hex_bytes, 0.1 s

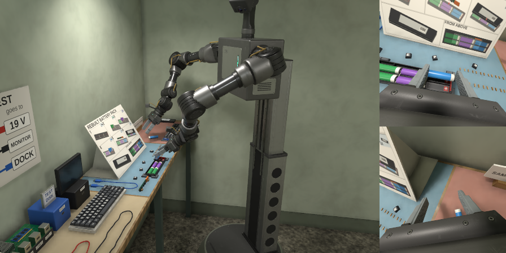R -280 624 1817, -60 76 -24, -38 0 93, 73. L -167 645 1506, -80 58 15, 18 0 98, 64. Base. Camera 703, 0 31 95, 100 0 0

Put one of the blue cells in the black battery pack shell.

8008008008008008005687BE7F8830800800800800800800800
